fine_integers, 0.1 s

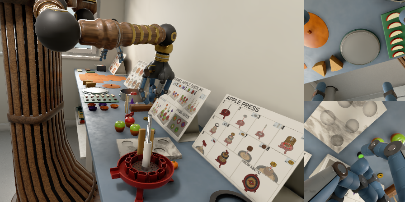R 547 -337 221, -8 9 -99, -27 96 10, 0, tips 0 34 119, 30 0 179, 0 30 179, 18 0 148. L 216 600 287, 0 0 -100, 71 -71 0, 195, tips 0 110 179, 110 0 179, 0 -110 179, -110 0 179. Base. Camera 495 -1229 479, 5 96 -28, 100 -2 9
54686,-33679,22131,4260,-30453,-1463,0,0,3394,11934,2981,35,17888,7,3022,17915,1782,19,14770,21645,60047,28714,29021,12000,52,19540,0,10975,17883,10984,0,17878,-1,-10982,17880,-10981,0,17880,0,0,0

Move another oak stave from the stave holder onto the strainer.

54614,-28167,22065,3463,-30526,-1634,0,0,3354,11985,2994,34,17885,8,2993,17902,1844,20,14631,21659,60067,28678,29008,11994,39,19540,0,10975,17883,10984,0,17878,-2,-10982,17879,-10981,0,17880,0,-10,-1
